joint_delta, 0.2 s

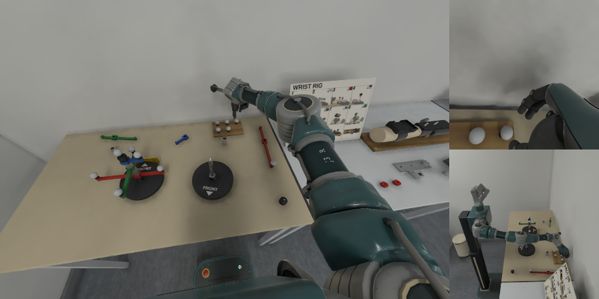R joints 84 14 -106 38 64 -57 71, 784 -171 91, 0 0 -100, 85 -52 0, 41, tips 15 19 124, 24 74 125, 6 74 126, -10 40 66, -21 39 60. Torso joints 794. Base. Head -8 52. Camera 130 -13 628, 61 -8 -79, -14 -99 0

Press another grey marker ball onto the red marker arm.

R473487502471487525504501t500499500m500500500r500500500l500500500 B500500500 E500500
